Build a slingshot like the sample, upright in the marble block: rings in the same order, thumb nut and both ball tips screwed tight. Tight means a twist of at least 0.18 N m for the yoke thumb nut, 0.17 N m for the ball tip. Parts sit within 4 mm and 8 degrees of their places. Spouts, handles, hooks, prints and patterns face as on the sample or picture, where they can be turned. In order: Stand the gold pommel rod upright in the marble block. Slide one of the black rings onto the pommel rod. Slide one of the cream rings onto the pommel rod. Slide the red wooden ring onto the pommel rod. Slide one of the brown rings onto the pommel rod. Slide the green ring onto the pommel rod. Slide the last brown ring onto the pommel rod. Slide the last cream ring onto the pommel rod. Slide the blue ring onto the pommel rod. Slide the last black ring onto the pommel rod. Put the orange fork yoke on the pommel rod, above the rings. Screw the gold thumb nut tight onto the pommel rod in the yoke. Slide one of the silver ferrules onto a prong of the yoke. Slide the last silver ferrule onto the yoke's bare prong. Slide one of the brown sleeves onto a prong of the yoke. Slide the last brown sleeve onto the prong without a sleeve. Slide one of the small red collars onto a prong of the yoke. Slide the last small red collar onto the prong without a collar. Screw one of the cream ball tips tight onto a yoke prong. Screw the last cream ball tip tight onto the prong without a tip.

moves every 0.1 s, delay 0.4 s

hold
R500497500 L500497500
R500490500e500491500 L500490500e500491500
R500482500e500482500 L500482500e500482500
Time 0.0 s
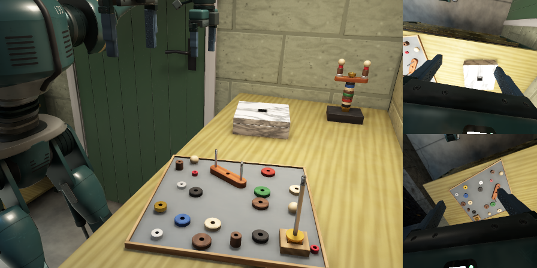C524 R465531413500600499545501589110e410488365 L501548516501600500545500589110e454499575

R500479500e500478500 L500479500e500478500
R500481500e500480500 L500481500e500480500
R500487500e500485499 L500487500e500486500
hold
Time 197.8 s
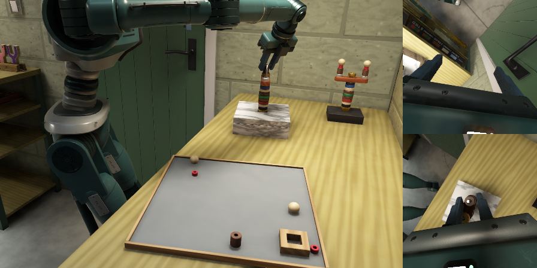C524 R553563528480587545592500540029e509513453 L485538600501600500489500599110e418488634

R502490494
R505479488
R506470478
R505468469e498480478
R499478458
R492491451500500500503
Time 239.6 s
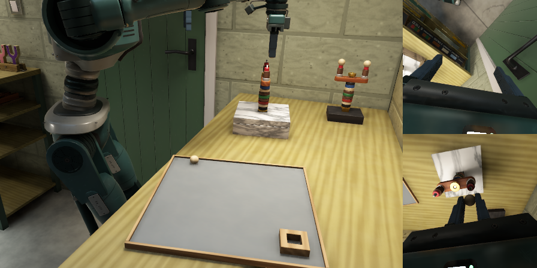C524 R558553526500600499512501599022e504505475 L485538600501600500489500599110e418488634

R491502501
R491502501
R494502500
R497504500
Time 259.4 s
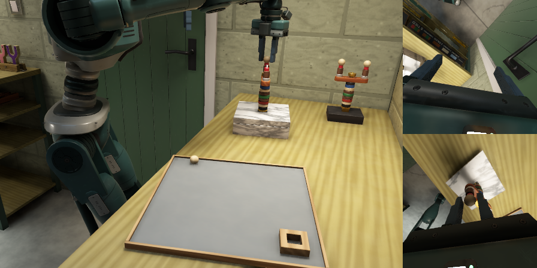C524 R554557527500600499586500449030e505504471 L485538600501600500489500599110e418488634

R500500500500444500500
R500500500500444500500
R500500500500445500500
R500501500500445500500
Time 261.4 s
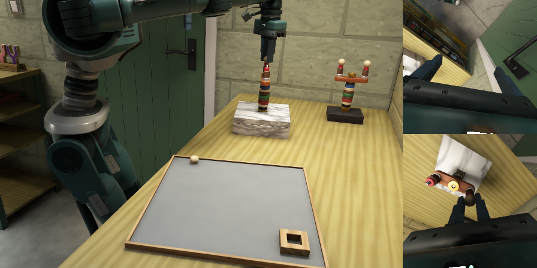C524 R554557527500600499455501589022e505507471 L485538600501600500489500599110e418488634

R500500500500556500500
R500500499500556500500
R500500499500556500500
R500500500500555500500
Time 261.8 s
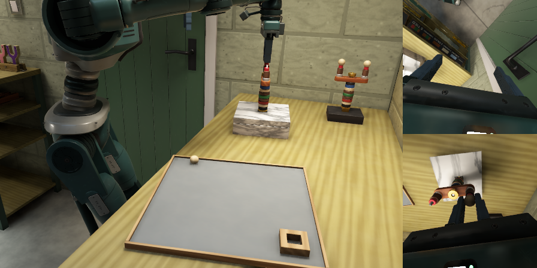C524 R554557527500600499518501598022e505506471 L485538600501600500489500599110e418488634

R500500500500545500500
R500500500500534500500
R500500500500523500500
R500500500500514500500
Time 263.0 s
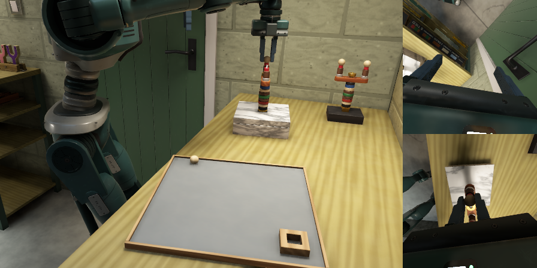C524 R554557527501600499600499495022e505505471 L485538600501600500489500599110e418488634

hold
hold
hold
hold
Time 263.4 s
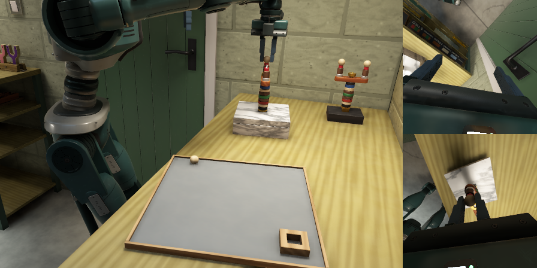C524 R554557527500600499595499470022e505504471 L485538600501600500489500599110e418488634

R501500500500522499500
R501500500500541499500
R500500500500531500500
R500500500500512500500
hold
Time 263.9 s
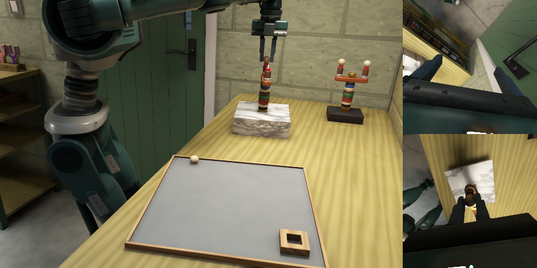C524 R554557527500600499597499475022e505505471 L485538600501600500489500599110e418488634

hold
R500500500500500500511
hold
hold
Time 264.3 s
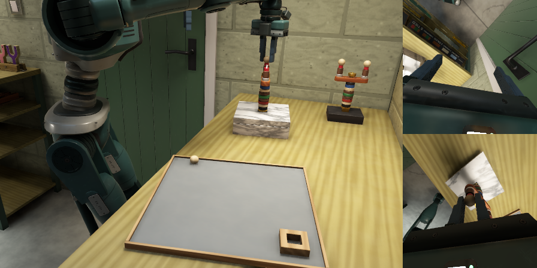C524 R554557527501600499581499442022e505504471 L485538600501600500489500599110e418488634

hold
hold
hold
R498489499
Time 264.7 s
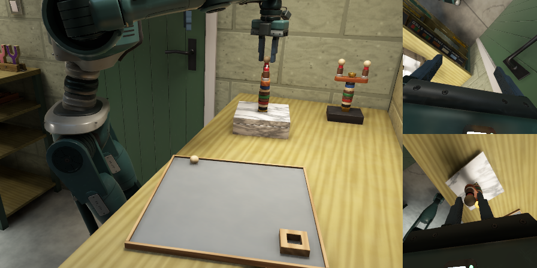C524 R554557527501600499581499442033e505504471 L485538600501600500489500599110e418488634

R495479496
R485481487500498500500
R473489476500496500500
R465499469500495500500
R462507467500494500503
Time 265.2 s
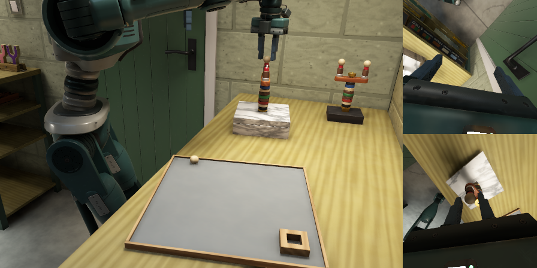C524 R554554527501600499581499442033e505503471 L486538600501600500489500599110e418488634

R461513466500493501500
R463516464500494501500
R465519462500494501500
R466521461500494501500
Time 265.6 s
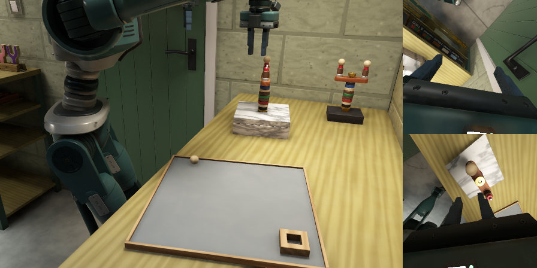C524 R542551517502600499585498447035e507497454 L485538600501600500489500599110e418488635

R468523461499494501500e489504457
R471524462499494501500e488506462
R473525461500494501500
R474526460500494501500
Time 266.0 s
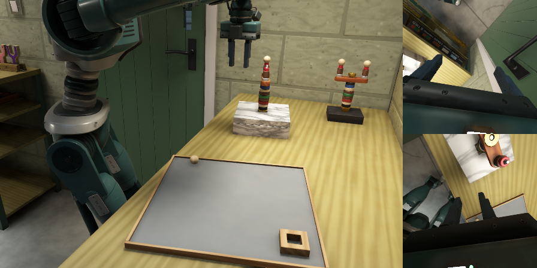C524 R526558501502600500589498455036e505498432 L485538600501600500489500599110e418488635

R477527459500494500500
R479528460499494500500
R480530460499495501500
R482530460500495501500
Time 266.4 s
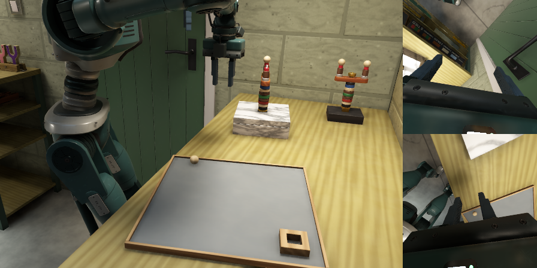C524 R513568485501600500593499463036e500502415 L485538600501600500489500599110e418488635

R483531460500495500500
R484532460500495500500e468512471
R486534464500495500500e470513476
R489533469499496500500e475514480
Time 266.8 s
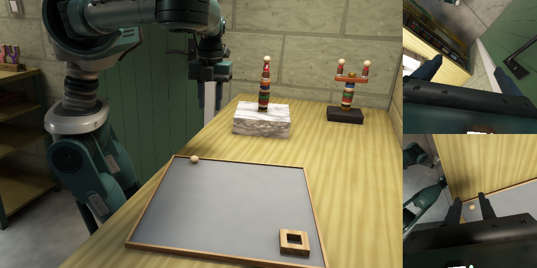C524 R504581467501600499596499471036e490509398 L485538600501600500489500599110e418488635

R491530478499497500500e483512489
R496523488e493507495
R498513495
R500504499
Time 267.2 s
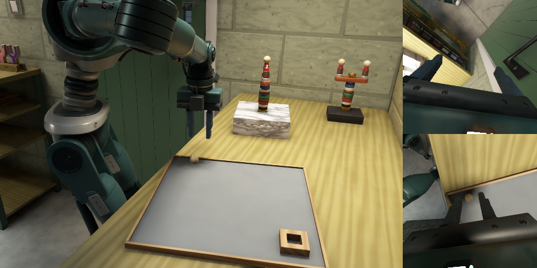C524 R497595452501600500598499479036e476515385 L485538600501600500489500599110e418488634

hold
R500500500
hold
R499505501
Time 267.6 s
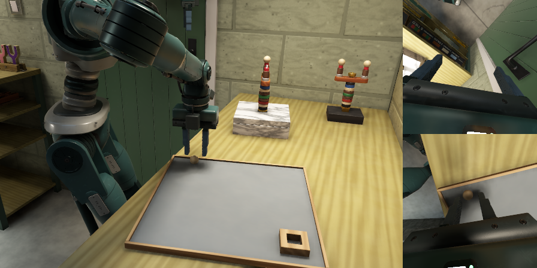C524 R495603447501600499598499481036e472519382 L485538600501600500489500599110e418488634

R497512502501500501500
R497514501
R499512500
R500507500
hold
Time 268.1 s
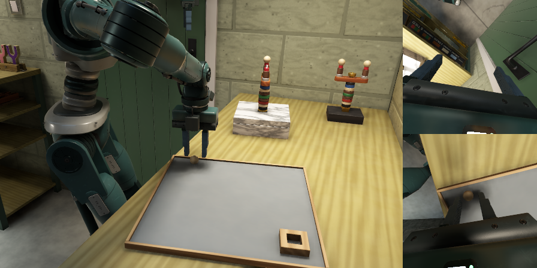C524 R495605447501600499598499480036e472519382 L485538600501600500489500599110e418488634

hold
R500500500500501500464
hold
hold
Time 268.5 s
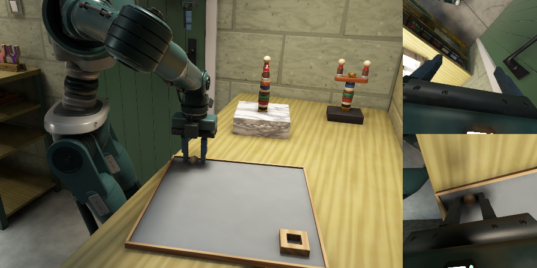C524 R494609447500600500598500480036e473521383 L485538600501600500489500599110e418488634

hold
hold
R502492502500497500500
R506481506500494500500
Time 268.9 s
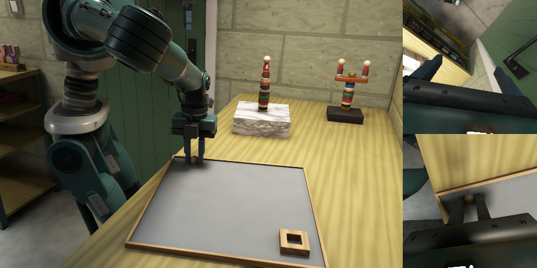C524 R494609447500600500598500480023e473521383 L485538600501600500489500599110e418488634

R513472514500486500500
R520467522499478500500e522483515 Le500500500
R526465528499472500500e528481522
R529467530500470500500e528483526
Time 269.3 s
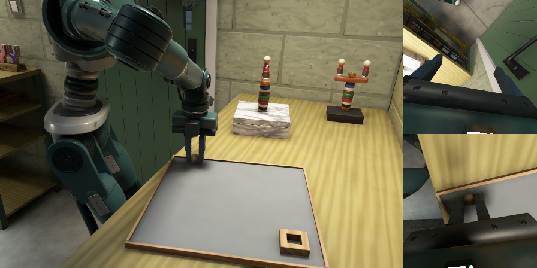C524 R495607448500600500598500483023e473521383 L485538600501600500489500599110e418488634

R530469532500468500500e527483527
R530470532500468500500e525482528
R530471532500467500500
R531471532501467500500
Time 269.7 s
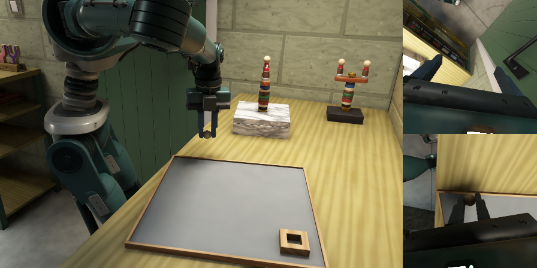C524 R504593458500600499599500517023e481514389 L485539600501600500489500599110e418488634

R531472532500468500500
R530471532500467500500
R530471532500467499500
R530472532501468499500
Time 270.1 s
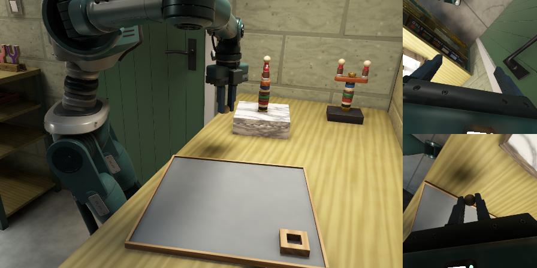C524 R517580471500600499579501561023e493507402 L485538600501600500489500599110e418488634

R530472532500467500500
R531471532500467500500e511490540
R531471532500467499500
R531472532500467499500
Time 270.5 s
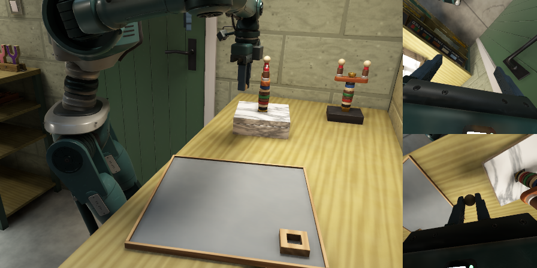C524 R531567485500600499542501591023e501503415 L485538600501600500489500599110e418488634

R528478530500469499500
R526485527500472499500
R518498518500481500500
R507511507
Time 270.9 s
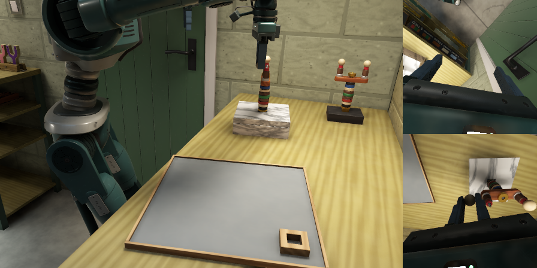C524 R544554498500600499493501600023e506500433 L485538600501600500489500599110e418488634

R502512500
R501506499500500499500
hold
hold
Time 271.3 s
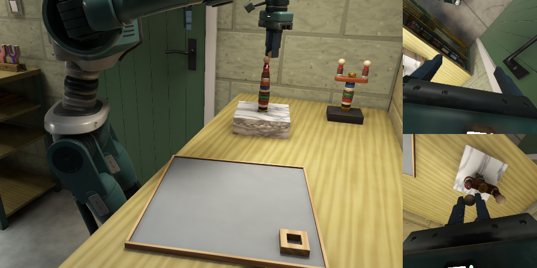C524 R554550508499600499461501592023e507500450 L485538601501600500489500599110e418488634

R495501497
R490502495
R491502496
R495502497
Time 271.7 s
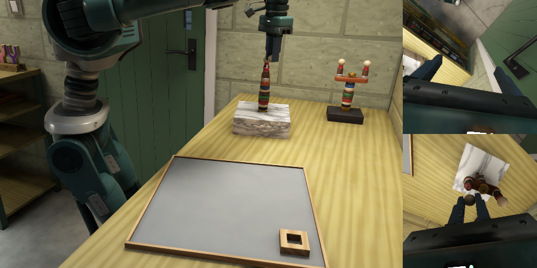C524 R554553508500600499460501592023e508501450 L485538600501600500489500599110e418488634

R498505499
R499507500
R500505500
hold
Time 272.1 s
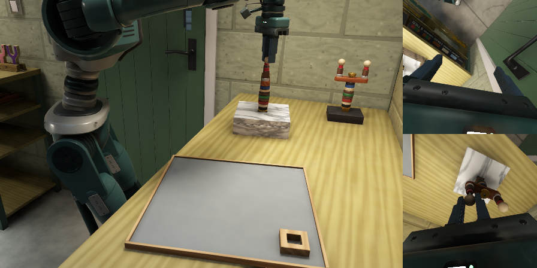C524 R551554507501600499460501592023e508501447 L485538600501600500489500599110e418488634

R500500500
hold
hold
R500501500
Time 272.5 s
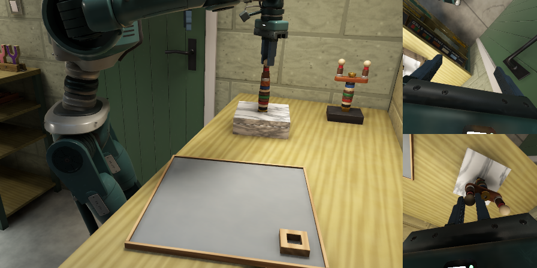C524 R550556506500600499460501592023e508502446 L485538600501600500489500599110e418488634

R500503500
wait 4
R500500500500522500500
R500500500500544500500
R500500500500553500500e498493500
R500500499500554500500
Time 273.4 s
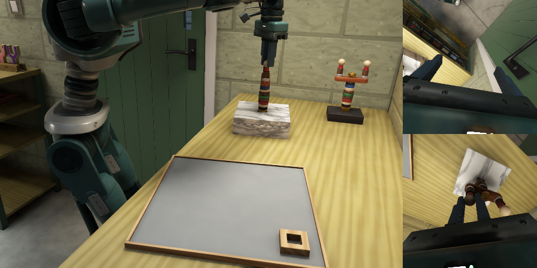C524 R550556506500600499460501592023e508502446 L485538600501600500489500599110e418488634

R500501499500554500500
R500500500500554500500
R500500500500554500500
R500500500500554500500
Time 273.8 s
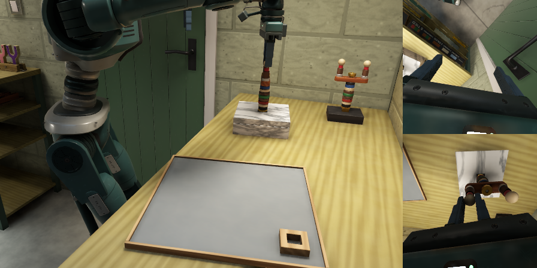C524 R550556506500600499511501599023e508501446 L485538600501600500489500599110e418488634

R500500500500553500500
R500500500500554500500e498493501
R500500500500554500500
R500500500500554500500
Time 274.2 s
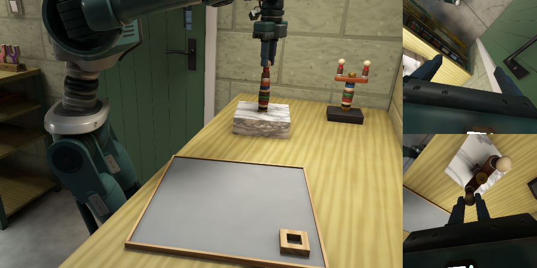C524 R550556506500600499579501561023e507499446 L485538600501600500489500599110e418488634

R499500500500554500500
R499500500500554500500
R500500500500554500500
R500500500500553500500e497491503
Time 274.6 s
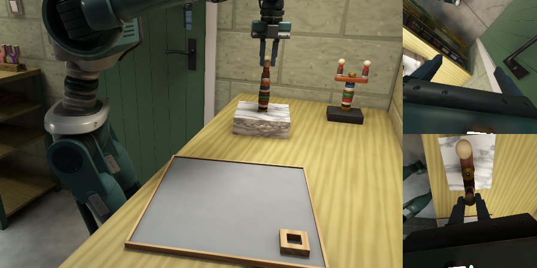C524 R550556506500600499599500485023e507497446 L485538600501600500489500599110e418488634

R500500500500554500500
R500500500500554500500
R500500500500554500500
R500500500500554500500
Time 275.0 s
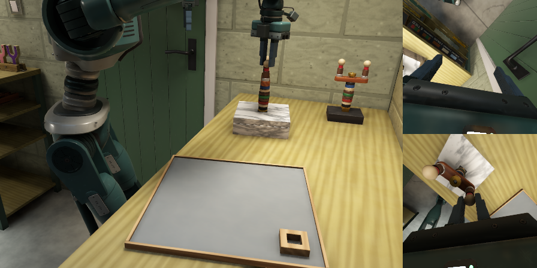C524 R550556506500600499558500419023e506495447 L485538600501600500489500599110e418488634

R500500500500553500500
R500500500500553500500
R500500500500554500500e497490507
R500500500500554500500
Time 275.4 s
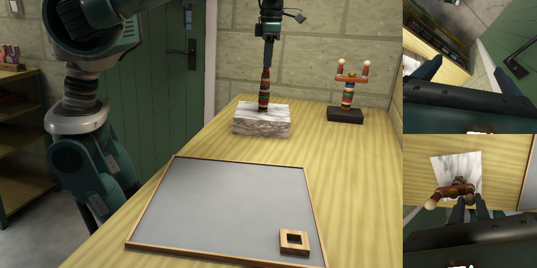C524 R550557506500600500481500402023e505491448 L485538600501600500489500599110e418488634

R500500500500554500500
R501500500500551500500
R501500500500532500500
hold
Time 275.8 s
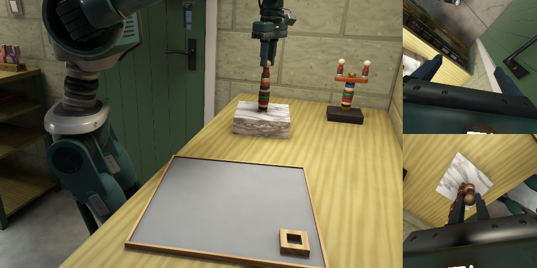C524 R550557506500600500416500445023e504488450 L485538600501600500489500599110e418488634

R500500500
R500500500500500500500
R500500500500500500510
R500500500500500500508
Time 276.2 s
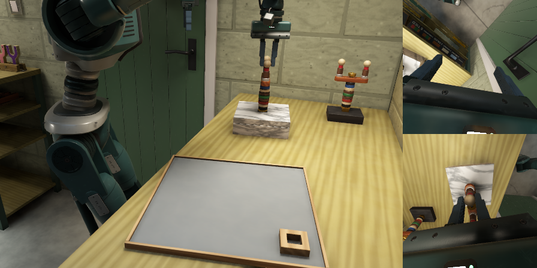C524 R550557506500600499400500509023e502485452 L485538600501600500489500599110e418488634

hold
hold
R500500500500497500500
R500500500500478500500
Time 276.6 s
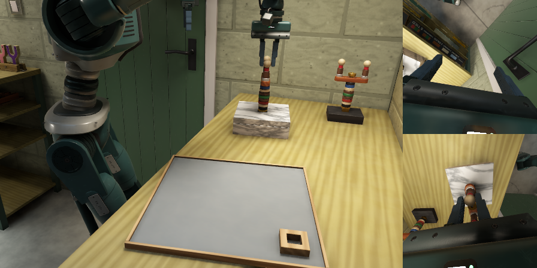C524 R550557506500600499401500510029e502485452 L485538600501600500489500599110e418488634

R500500500500457500500
R500500499500447500500
R500500500500445500500
R500500500500445500500
